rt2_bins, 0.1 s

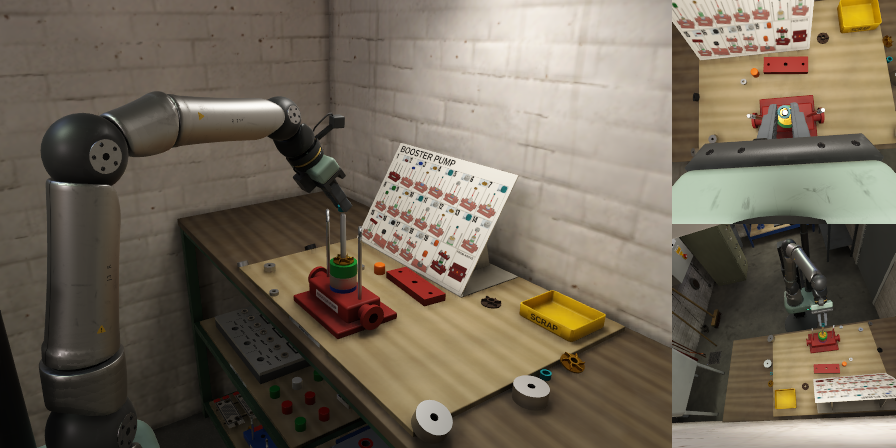R 563 178 258, 58 0 -82, 1 -100 0, 18. Base. Camera 27 -688 597, 48 80 -35, 85 -52 -1

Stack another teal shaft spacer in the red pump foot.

0 129 128 126 128 128 128 222 128 128 128
